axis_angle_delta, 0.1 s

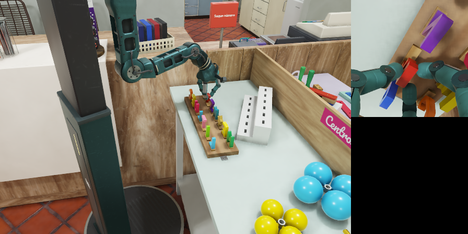R 425 -44 77, 12 6 -99, -90 43 -9, 20, tips 0 -18 153, 16 9 152, -16 9 152. Base. Camera -312 -825 677, 48 67 -56, 81 -58 -1

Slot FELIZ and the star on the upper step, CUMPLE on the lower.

position: 0.0 0.0 0.0; rotation: -0.29 -0.08 0.96 0.1; gripper: 0.1; thumb: 0.0 0.6 -0.3; index: -0.5 -0.3 -0.3; middle: 0.5 -0.3 -0.3
base: 0.0 0.0 0.0
